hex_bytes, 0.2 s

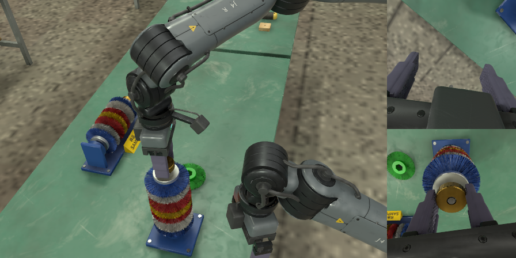R -99 589 542, 0 100 0, -14 0 -99, 41. L 61 661 391, -12 99 -3, -23 0 97, 94. Base. Camera 850, -4 67 74, 100 6 0

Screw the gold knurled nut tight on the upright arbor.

8008008007FF8007F16F2800800800800800800000800800800
